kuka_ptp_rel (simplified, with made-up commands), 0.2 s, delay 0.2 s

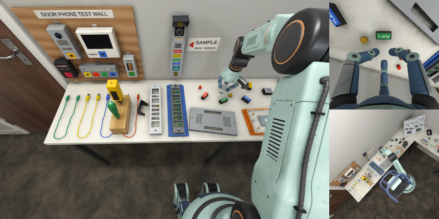R joints 11 36 87 2 48 -97, 533 -109 77, 0 0 -100, 10 100 0, 27, tips 0 -21 147, 18 11 147, -19 11 147. Torso joints 249. Base. Camera 42 209 682, 52 -1 -85, -1 -100 0

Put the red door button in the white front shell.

PTP_REL {A1 -3.91, A2 3.24, A3 -6.18, A4 -1.31, A5 3.16, A6 3.00}
